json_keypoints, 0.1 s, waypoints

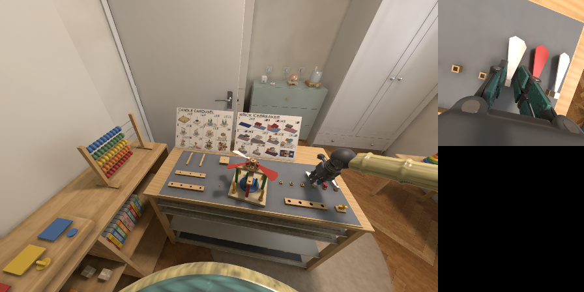R 786 -338 65, 31 4 -95, 12 -99 0, 24. Base. Camera 133 23 700, 76 22 -61, 28 -96 0
{"arm": {"points": [748.7, -343.2, 178.9, 783.7, -316.4, 65.1, 788.9, -360.2, 64.9]}, "base": [0.0, 0.0, 0.000]}

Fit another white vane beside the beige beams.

{"arm": {"points": [748.6, -343.0, 170.9, 784.8, -325.3, 57.1, 787.8, -351.3, 57.0]}}
